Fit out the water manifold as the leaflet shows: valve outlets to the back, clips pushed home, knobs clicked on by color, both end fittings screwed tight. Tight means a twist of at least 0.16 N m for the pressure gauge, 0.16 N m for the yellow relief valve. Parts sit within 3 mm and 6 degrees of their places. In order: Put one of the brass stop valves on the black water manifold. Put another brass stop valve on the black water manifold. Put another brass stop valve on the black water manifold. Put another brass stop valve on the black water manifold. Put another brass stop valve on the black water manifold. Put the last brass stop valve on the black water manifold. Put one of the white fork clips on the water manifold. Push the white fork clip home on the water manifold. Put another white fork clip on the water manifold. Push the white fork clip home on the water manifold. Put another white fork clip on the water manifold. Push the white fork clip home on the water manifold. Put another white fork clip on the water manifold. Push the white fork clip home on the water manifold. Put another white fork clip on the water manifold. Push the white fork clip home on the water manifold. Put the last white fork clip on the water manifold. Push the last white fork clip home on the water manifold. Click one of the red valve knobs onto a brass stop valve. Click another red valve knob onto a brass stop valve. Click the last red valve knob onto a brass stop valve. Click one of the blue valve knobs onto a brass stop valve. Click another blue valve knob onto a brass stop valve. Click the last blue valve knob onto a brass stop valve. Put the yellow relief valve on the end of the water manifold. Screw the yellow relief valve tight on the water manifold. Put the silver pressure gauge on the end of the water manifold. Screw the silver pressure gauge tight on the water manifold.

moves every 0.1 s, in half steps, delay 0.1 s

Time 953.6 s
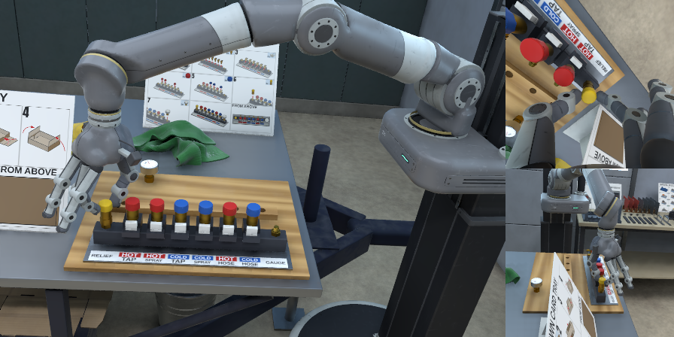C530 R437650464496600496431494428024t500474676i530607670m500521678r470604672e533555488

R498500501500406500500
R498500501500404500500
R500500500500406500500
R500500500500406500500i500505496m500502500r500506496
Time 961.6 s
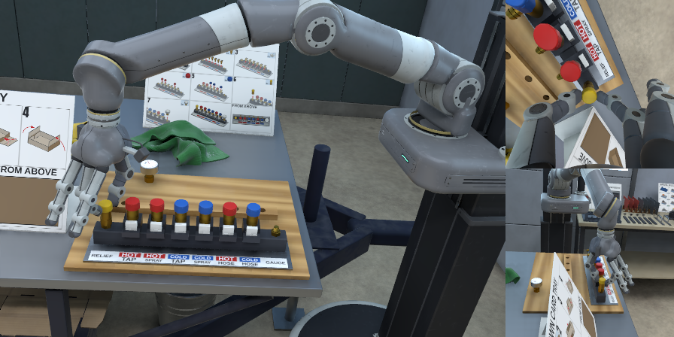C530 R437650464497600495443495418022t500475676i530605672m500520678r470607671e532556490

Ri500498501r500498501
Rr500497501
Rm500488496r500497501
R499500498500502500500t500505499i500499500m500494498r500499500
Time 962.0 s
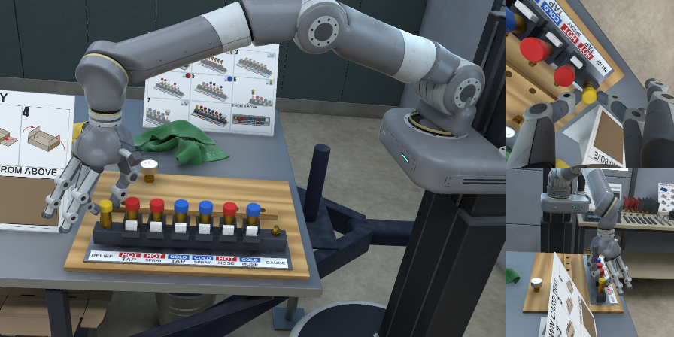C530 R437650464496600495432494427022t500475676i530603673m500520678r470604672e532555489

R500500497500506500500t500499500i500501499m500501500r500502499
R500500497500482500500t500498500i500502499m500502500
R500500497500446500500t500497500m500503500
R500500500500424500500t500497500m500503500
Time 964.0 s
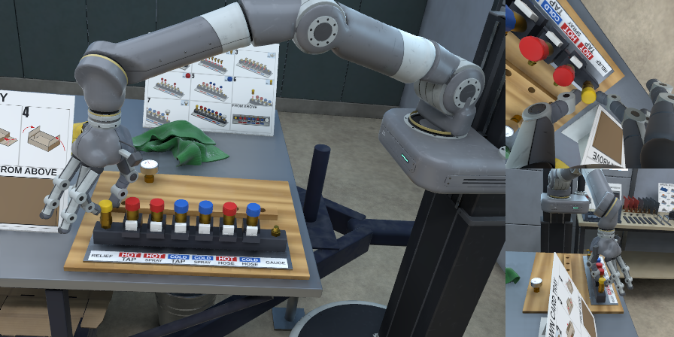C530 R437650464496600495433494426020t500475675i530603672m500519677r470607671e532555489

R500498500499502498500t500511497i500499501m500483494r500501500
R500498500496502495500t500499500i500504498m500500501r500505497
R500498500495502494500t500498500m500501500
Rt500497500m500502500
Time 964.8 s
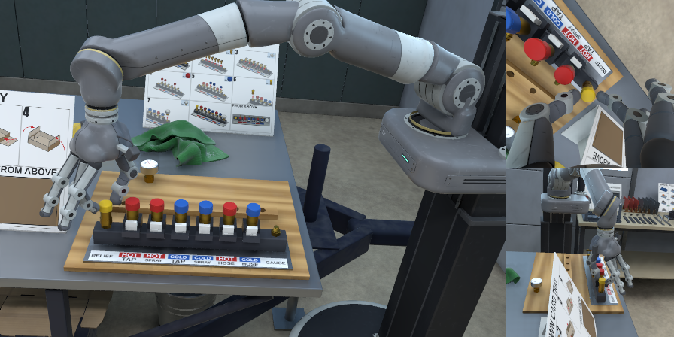C530 R437648464499600493432494427027t500471675i530603672m500522678r470606671e531557491

R510398551501502502500t500489501i500517489r500514490e524432517
R514392581i500513490m500509500r500511491e530422528
R517410604500504500500i500508493r500507494
R520440617502504499500i500505496r500504496
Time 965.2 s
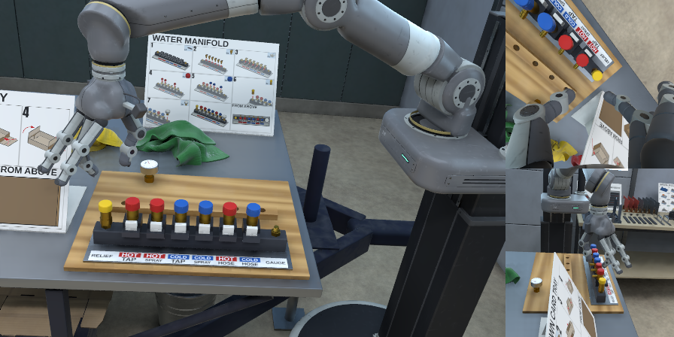C530 R439627474498600493432494427053t500461676i530619661m500537678r470620661e536542495

R521470622503504500500r500505496
R521492619503504500500
R521518619503504500500
R519544620503504500500
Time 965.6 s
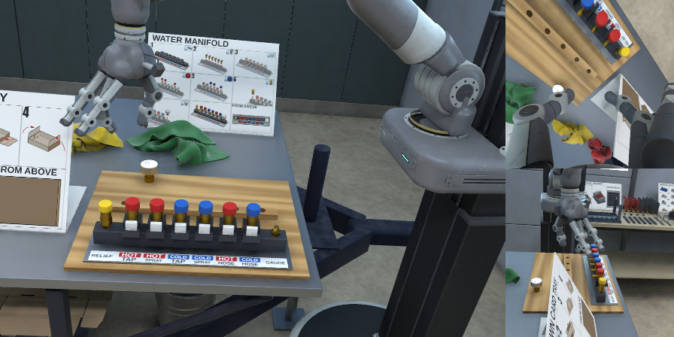C530 R443619500496600494430493429054t500460676i530625657m500538678r470623658e542529506

R518572609503504500500
R516598590
R512610560500502500500
R507608531
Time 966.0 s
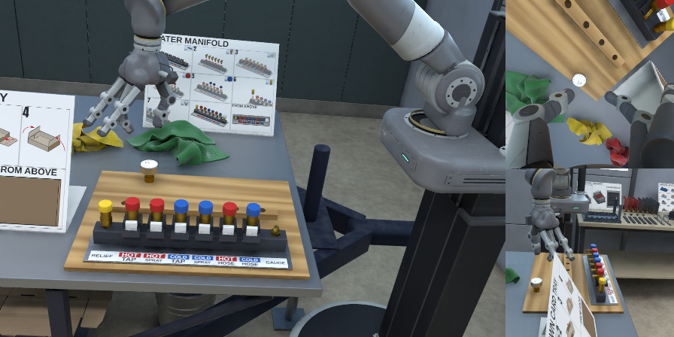C530 R447634524496600495428494431055t500460676i530624657m500538678r470625657e541529515

R502584512
R501554502
R500528500
R500510500501500502500
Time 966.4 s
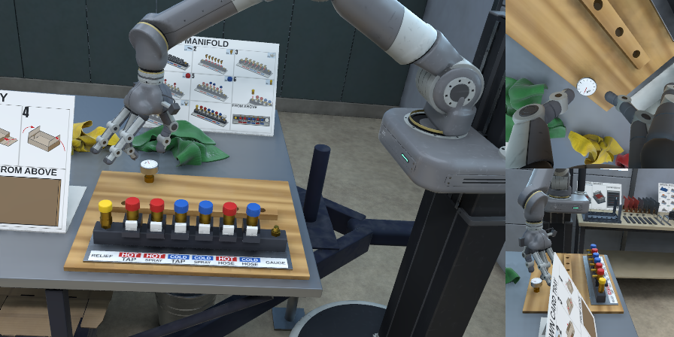C530 R448653528496600495427494431055t500460676i530624657m500538678r470625657e536536518

hold
hold
hold
R501506502
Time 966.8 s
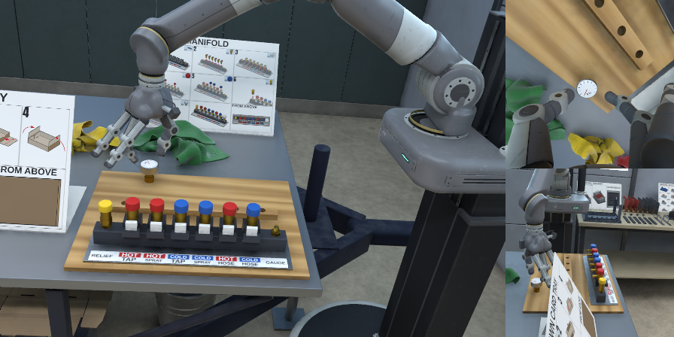C530 R448654528496600496427494431055t500460676i530624657m500538678r470625657e536537518

R504514502501502502500
R504526502
R501534502500500500500
R501532502e491518495
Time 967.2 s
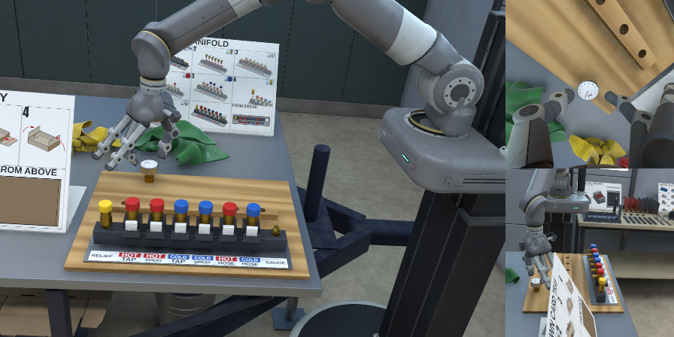C530 R448657529495600496427494432055t500460676i530624657m500538678r470625657e536538518

R500520500t500504500m500496500
R502510499t500505500m500495500
R500506500t500505500m500495500
Rt500505500m500495500
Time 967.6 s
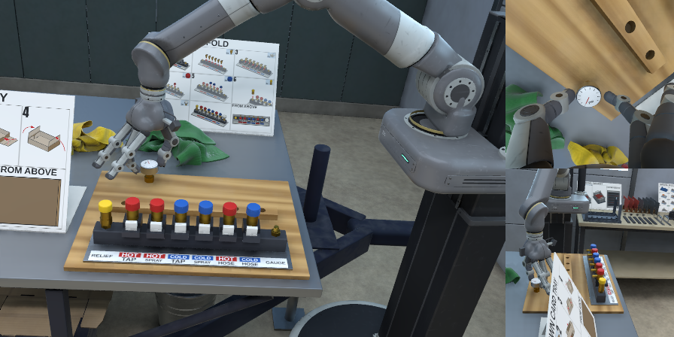C530 R448662529495600496427494432050t500462676i530624657m500535678r470625657e534541517

Rt500505500m500495500
Rt500499500m500495500
Rt500501500m500499500
Rt500505499i500498501m500493498r500497502
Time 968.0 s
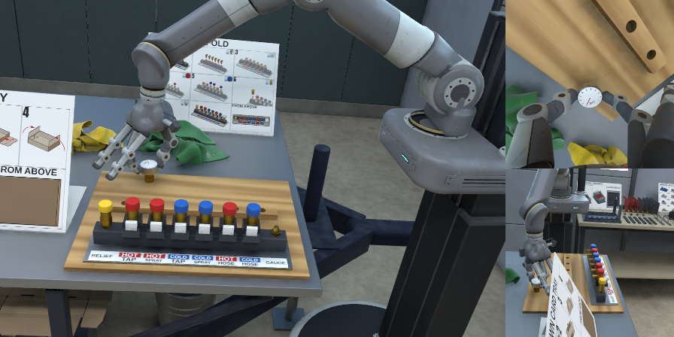C530 R448663529495600496427494432042t500466676i530624657m500531678r470625657e534541517

Rt500510498i500494505m500489497r500493506
R500496500t500511497i500493506m500486496r500493506
R500482500i500492506r500492506
R503460498500502500500t500511497i500492506m500485496r500492506
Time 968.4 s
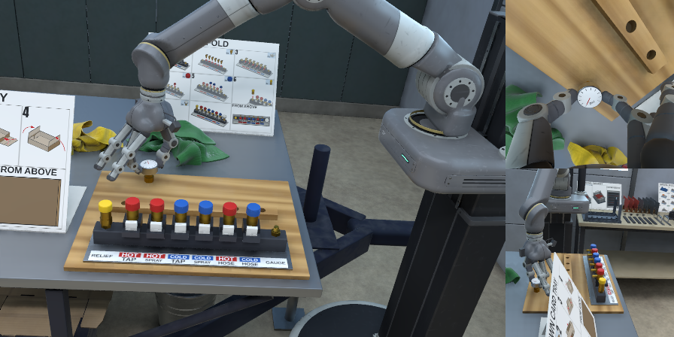C530 R448663529495600496427494432040t500467676i530620661m500530678r470620661e534541517

R522428485500510500500i500492506r500492506
R540400470500518500500i500492505r500492505
R567394449500530500500i500492505r500492505
R589408432500542500500i500492505r500492505
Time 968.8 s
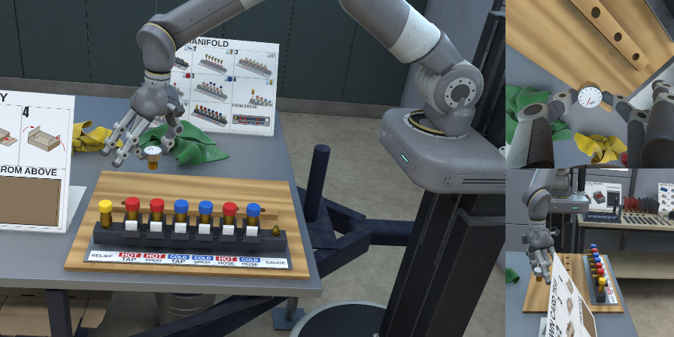C530 R452648525495600496422493437039t500467676i530610668m500530678r470610668e541530514

R600442423500548497500i500492505r500492505
R604472419500550497500i500492504r500493504
R604492419500552497500
R604498419500550497500
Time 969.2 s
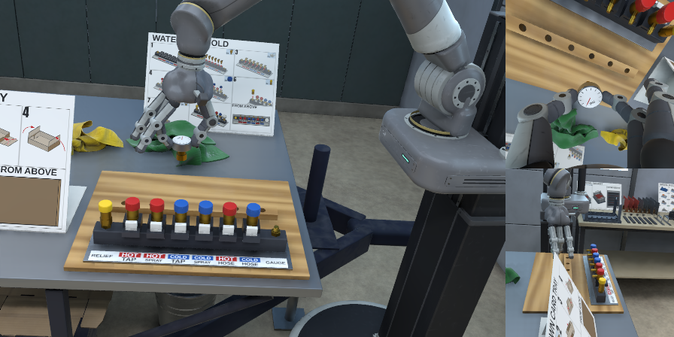C530 R473634510493600498406493468039t500467676i530600674m500530678r470601674e561512503

R606500421500550497500i500497501r500498501
R604500422499550498500
R603500420499550498500
R603500420500550497500
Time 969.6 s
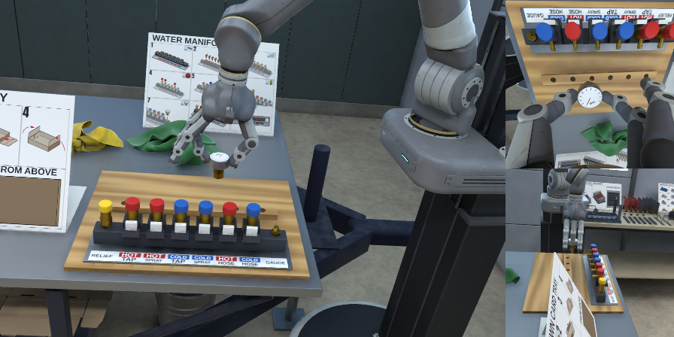C530 R496634492493600500400493506039t500467676i530596676m500530678r470598675e578503496

R601502422500548497500
R598508424499546498500e559486478
R579528439499538498500e538498470
R558548457500528497500e510510464
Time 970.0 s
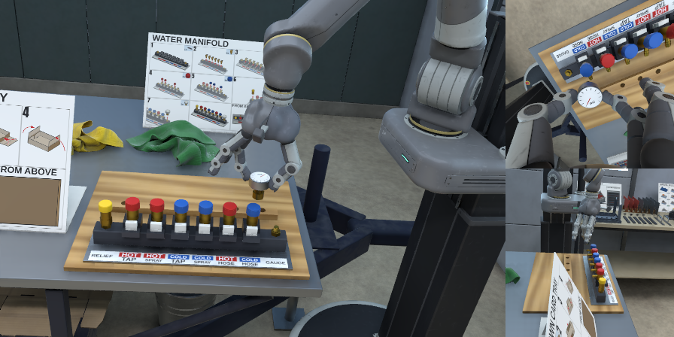C530 R519635475494600503410493542039t500467676i530595676m500530678r470598676e593499491

R530550476502516499500
R511540491
R503522500
hold
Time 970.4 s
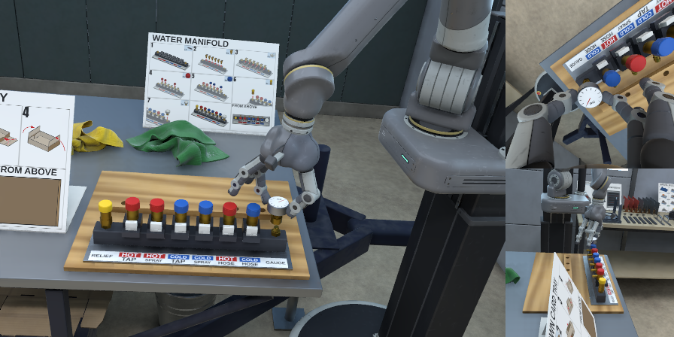C530 R527645469494600504416493554039t500467676i530595676m500530678r470598676e593501484

hold
hold
R502500499
R504504499500500497500
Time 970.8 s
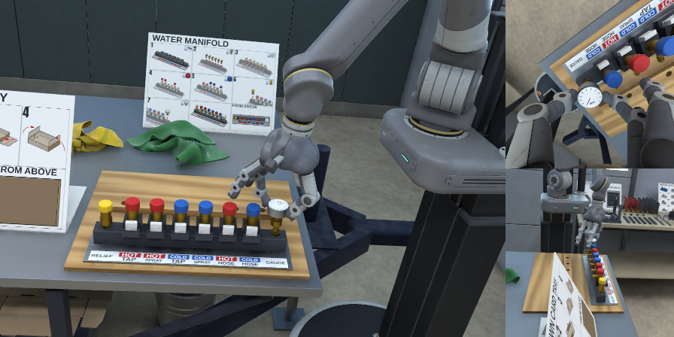C530 R527646469494600504416493554039t500467676i530595676m500530678r470598676e592502484

R506508501
R503510500502500499500
R500510500
R500508500
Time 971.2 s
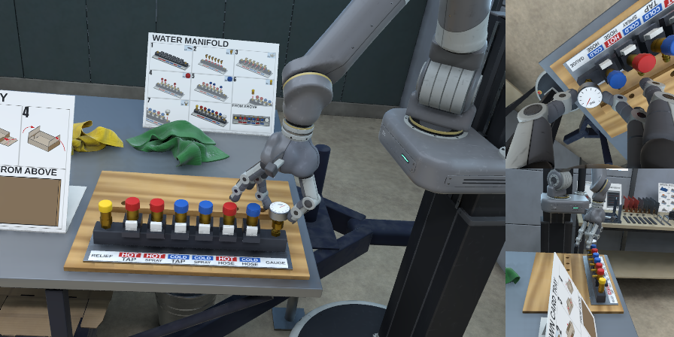C530 R528648469496600505416494554039t500468676i530595676m500530678r470598676e591502482

R500500500
R500498500
hold
hold
hold
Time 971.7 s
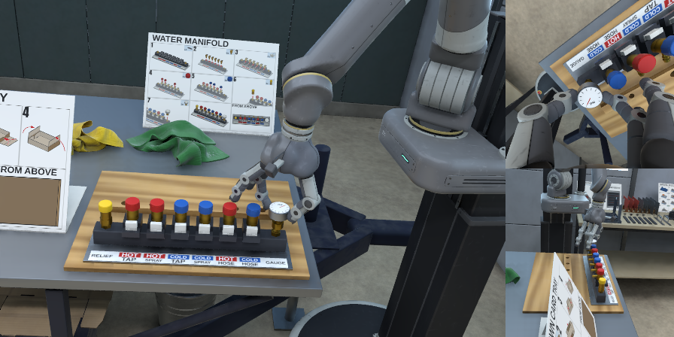C530 R528648469496600505416494554039t500468676i530595676m500530678r470598676e591503482

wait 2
R500502500
hold
R500502500
R500504500
R500502500
R500500500
R498500501
R500500503
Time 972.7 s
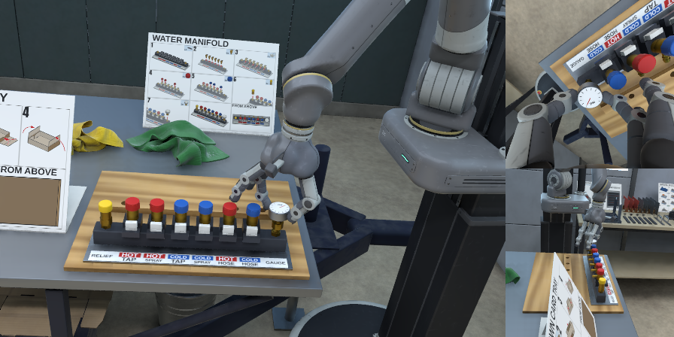C530 R527648469496600505416494554039t500468676i530595676m500530678r470598676e591503482

R501496502
R504498499
hold
R500504500
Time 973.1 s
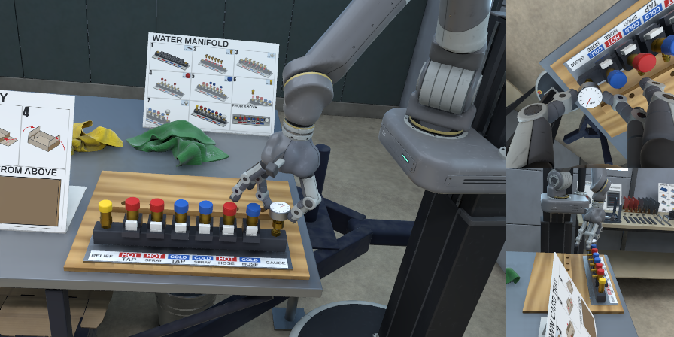C530 R528648469496600505416494554039t500468676i530595676m500530678r470598676e592502483

R500504500
R500504500
R498504501
R497502500
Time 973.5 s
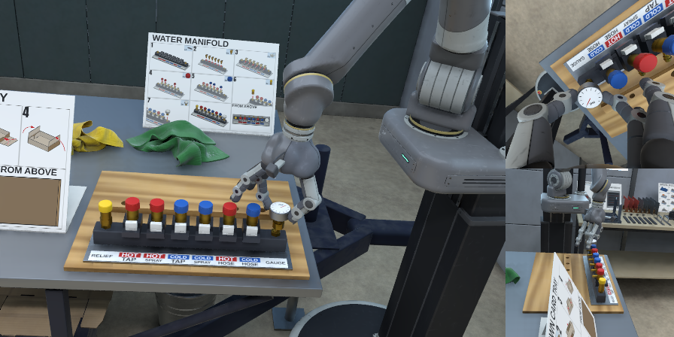C530 R528648469496600505416494554039t500468676i530595676m500530678r470598676e592502482

R498500497
hold
R497498500
R496498501
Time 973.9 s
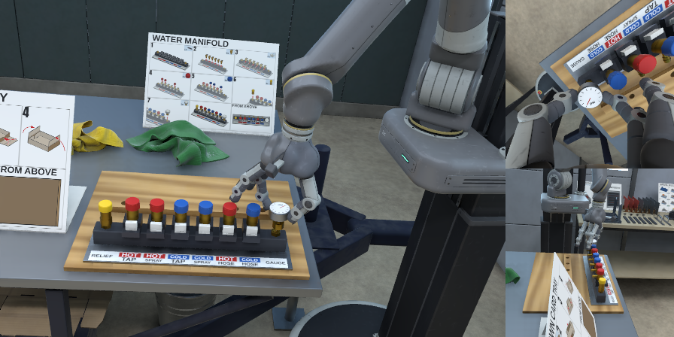C530 R528648468496600505416494554039t500468676i530595676m500530678r470598676e591503482

hold
R498496501
hold
R498500501
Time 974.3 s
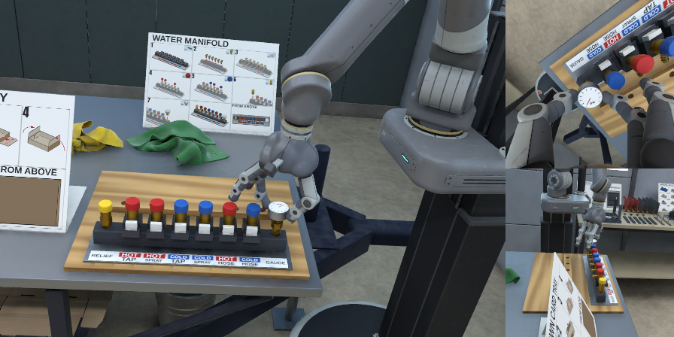C530 R527647469496600505416494554039t500468676i530595676m500530678r470598676e591503482

R500504500
R500504500
R500504500
hold
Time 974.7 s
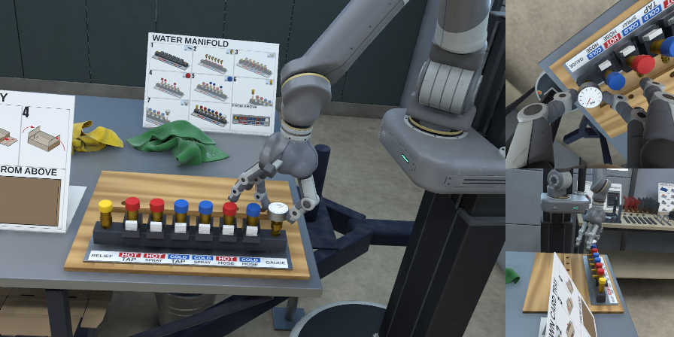C530 R527648469496600505416494554039t500468676i530595676m500530678r470598676e591503482

R501502502
R501504502
R500504500
R500504500
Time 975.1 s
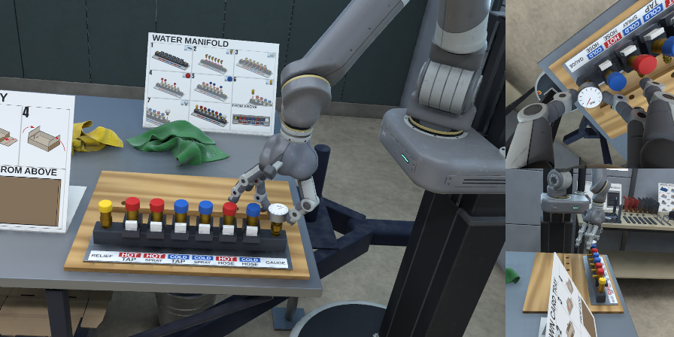C530 R527649469496600505416494554039t500468676i530595676m500530678r470598676e591503482

R500504500
hold
R499504498
R500506500
R500506500501502502500
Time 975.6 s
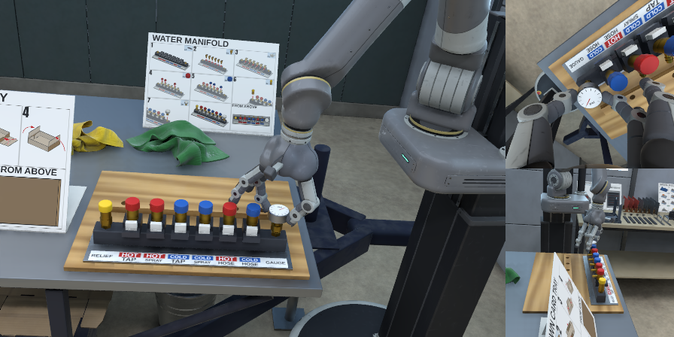C530 R527649469496600505416494554039t500467676i530595676m500530678r470598676e590503481

hold
R500504500
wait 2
R501504502
R500500500
hold
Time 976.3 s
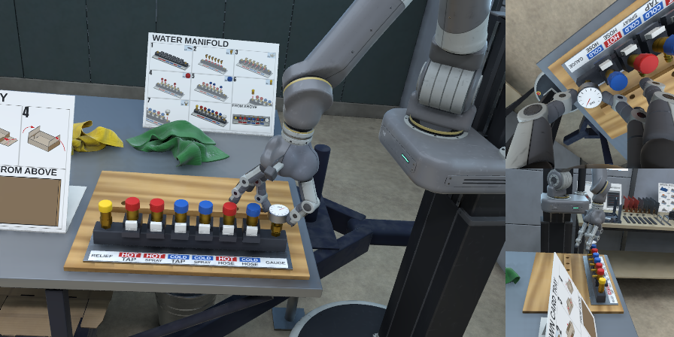C530 R527649469495600505417493555039t500467676i530595676m500530678r470597676e591503481

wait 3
R499500498500548500500
R499500498500596500500
R496500498500612500500
R496500498500612500500
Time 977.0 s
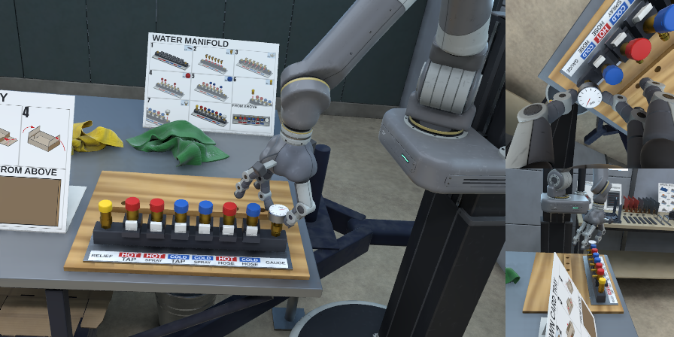C530 R527649469497600507441493581039t500468676i530595676m500530678r470597676e592505477

R497500500500612500500
R496500498500612500500
R496500501500612500500
R496500501500606500500t500507499m500488497
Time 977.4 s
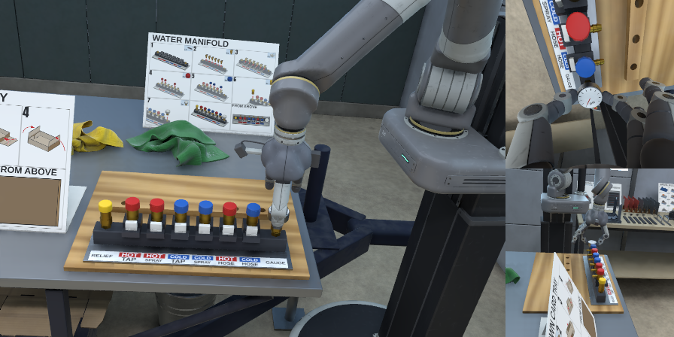C530 R527649468504600507524493597039t500468676i530595676m500530678r470597676e594510467

R496500501500568500500t500502499m500496499
R496500501498520501500t500499500m500501500
R500500503500460503500t500497500m500502500
R501500504501410504500t500496500m500502500
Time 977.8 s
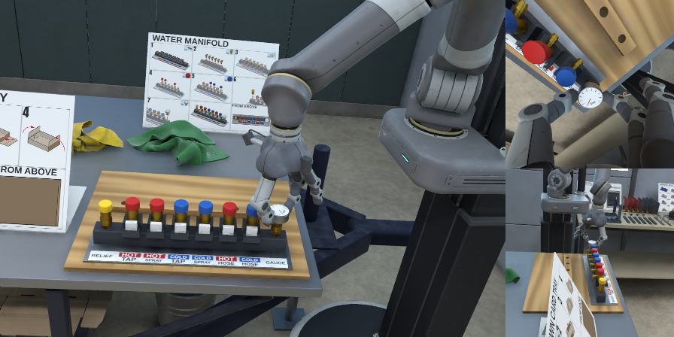C530 R527649468506600504568493573041t500467676i530595676m500532678r470597676e595513462

R501500502500388503500
R501500502498386501500t500498500
R501500502500386500500i500502499m500501500r500502499
R500500500500388500500i500511494r500510494
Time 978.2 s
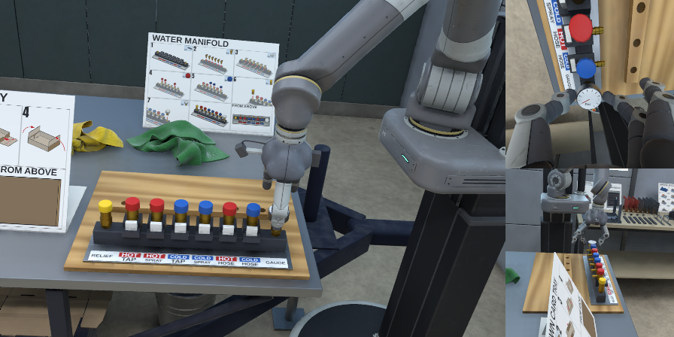C530 R527650469500600506498494600047t500464676i530595676m500534678r470598676e593508471

R500500500500388500500
R500498500500396500500t500504500i500527482m500495500r500525483
R498498501500432500500t500500501
R500500500500472500500t500499500m500495500
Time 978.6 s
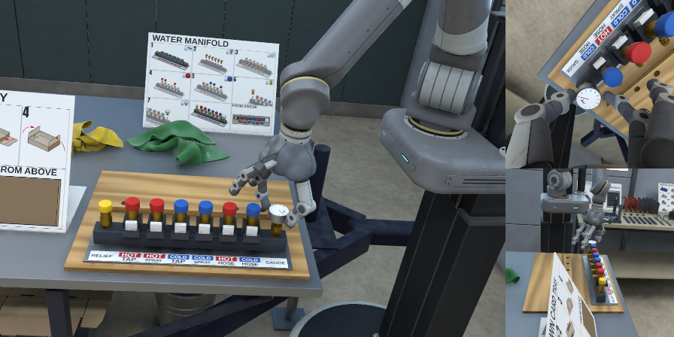C530 R527649469495600504424494564047t500463676i530609668m500534678r470610668e590503481

R501500502t500499500m500495500
R501500502499508498500m500495500
R501500502499550498500t500505499i500499501m500495498r500501498
R501502502500592500500t500509498i500494505m500490496r500498501e515514458
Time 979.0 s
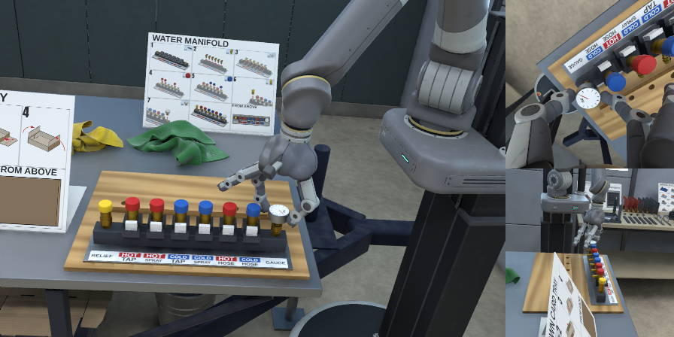C530 R527649469495600504417494556043t500462676i530624657m500529679r470623659e590503482

R502502499501610502500t500512497i500493506m500486495r500494505
R499500498500614500500i500492506r500493505
R497500500500614500500i500492506m500485496r500494504
R497500500500612500500t500509498i500492506r500496503
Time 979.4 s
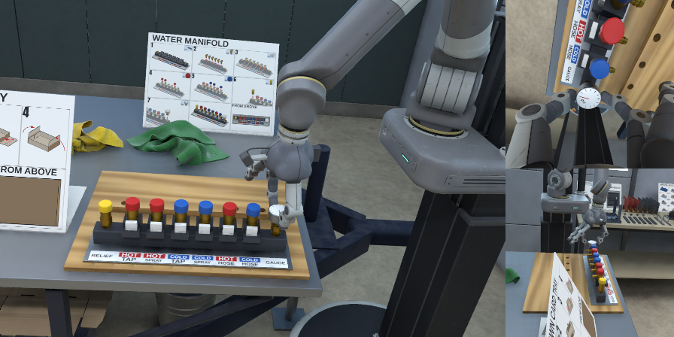C530 R527650469499600506481494598040t500465675i530618662m500528678r470614666e593507473

R499500498501612502500i500492505r500499500
R497500500501604502500t500507499i500495503m500488497r500501499
R497500500500568500500t500502500i500501499m500496499
R497500500500520500500t500499500i500506496m500501500r500497502
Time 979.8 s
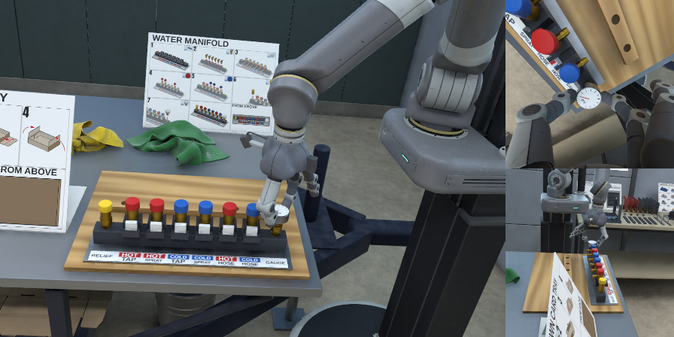C530 R527650469504600505561494579040t500466676i530608669m500528678r470607670e596512463

R498500501500458500500t500497500m500501500
R498500501500408500500t500496500m500502500
R498500501500388500500
R500500500500386500500t500499500
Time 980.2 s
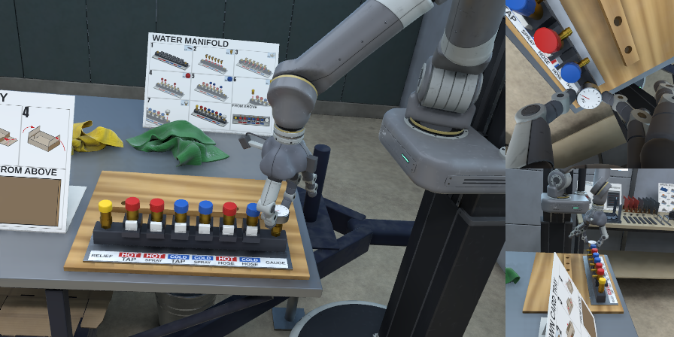C530 R527650469503600506541494591044t500463676i530614665m500531678r470605672e595511466

R500498500500388500500t500501500i500503498m500503500r500506496
R500498500500388500500i500507495r500514490
R500500500500388500500i500508494r500514490
R500500500499396498500t500504500i500508494m500495500r500515488
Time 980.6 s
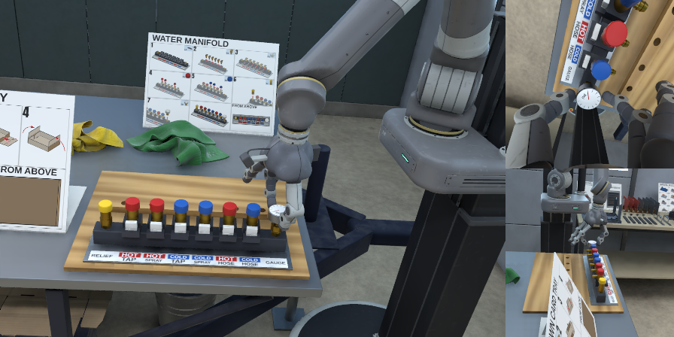C530 R527650469497600506456494589048t500463676i530617663m500533678r470610669e592505476

R500498500499432498500t500505500
R498498501500472500500t500501500
R501500502t500499500m500495500
R501500502500508500500t500501500m500499500
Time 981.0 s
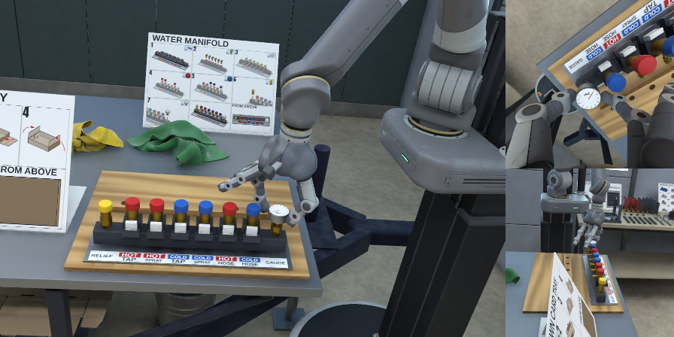C530 R527649469495600504416494554043t500464676i530624658m500530678r470624657e590503482

R500500503500550500500t500506499i500500499m500493498r500498502
R501502502500592500500t500510498i500496503m500488496r500493506
R499502498500610500500t500512497i500493506m500486495e517520451
R499500498500614500500i500493506m500486496r500492506
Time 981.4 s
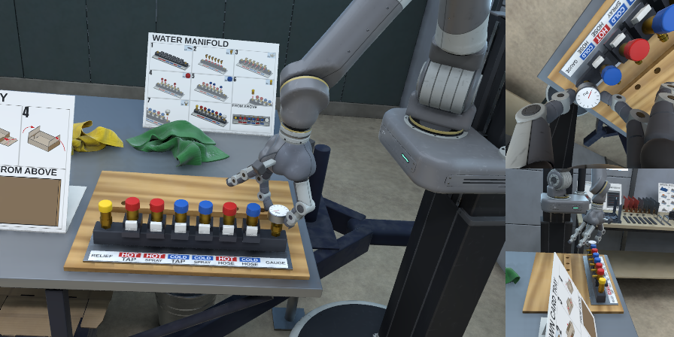C530 R527650469497600505441494580040t500464676i530620661m500528678r470623659e591504478

R499500498500614500500i500494504r500492506
R497500500501612502500i500495504m500485496r500492506
R497500500501612502500i500495503r500492505
R497500500500604500500i500494504r500492505
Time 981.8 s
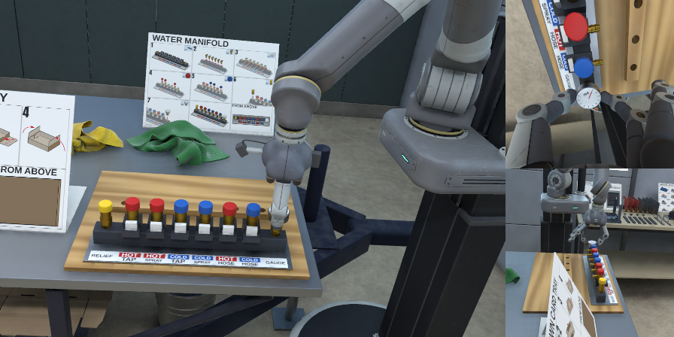C530 R527650469502600506524494597039t500465676i530611668m500528678r470613667e594509468

R497500500500564500500i500495503r500492505
Ri500495503r500492505
hold
hold
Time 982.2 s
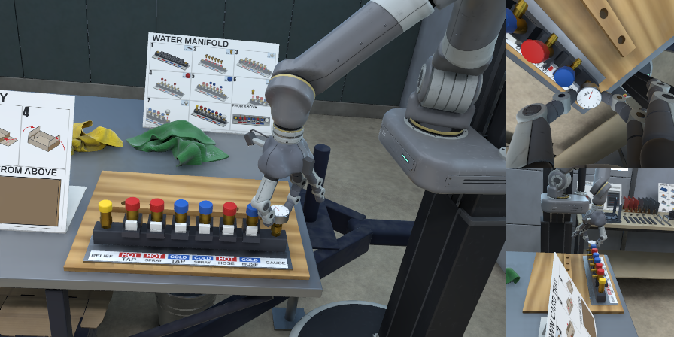C530 R527650469505600505568494573039t500466676i530605672m500528678r470603673e596513462

R496500501500504500500t500505499m500492498r500499500
R496500501500500500500t500499500i500501499m500499500r500503498
R498500501498456501500t500498500m500501500r500503498
R498500501498408501500t500497500m500502500
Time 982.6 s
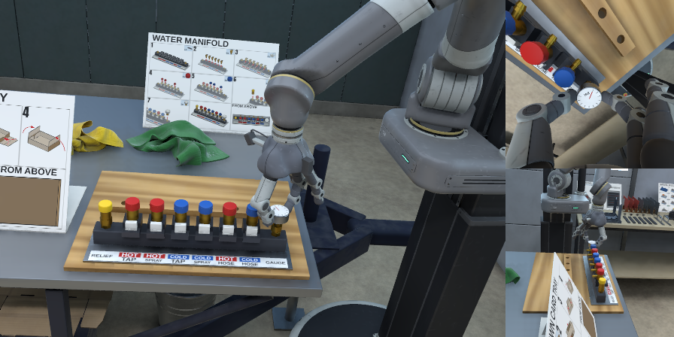C530 R527650469505600505569493572041t500466676i530603673m500530678r470600674e596513461

R498500501500388500500t500496500m500502500
R500500500500386500500i500501500
R500498500500388500500t500499500i500503498m500503500r500503499
R500498500500388500500t500501500i500511493r500512492
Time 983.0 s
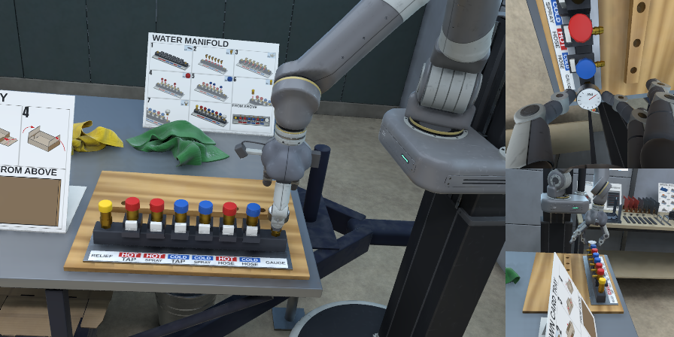C530 R527650469500600506498494600047t500462676i530605672m500532678r470603673e593508471

R500500500500388500500i500513491r500515490
R500500500500396500500t500504500i500517487m500495499r500518486
R500498500499432498500t500504500
R501498502499472498500t500499500m500495500
